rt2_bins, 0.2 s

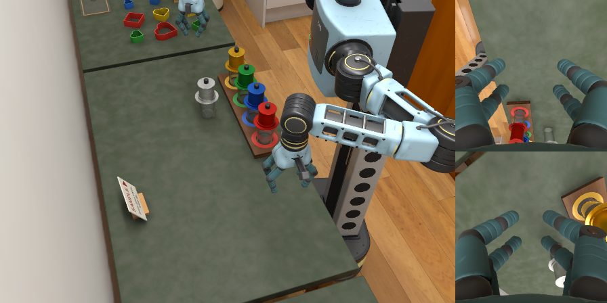R 478 -296 200, 0 0 -100, -97 25 0, 27, tips 18 -22 130, 19 21 131, -19 21 131, -19 -21 131. L 245 415 241, 0 -1 -100, 99 17 0, 60, tips 19 38 131, 19 -38 131, -19 -38 131, -19 38 131. Base. Camera 424 1113 1128, -3 -67 -74, -100 5 0

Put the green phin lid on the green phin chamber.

0 128 128 128 128 128 128 194 128 128 128 128 128 128 128 128 128 128 128 128 121 135 123 128 128 128 118 128 128 128 128 128 128 128 128 128 128 128 128 128 128 128
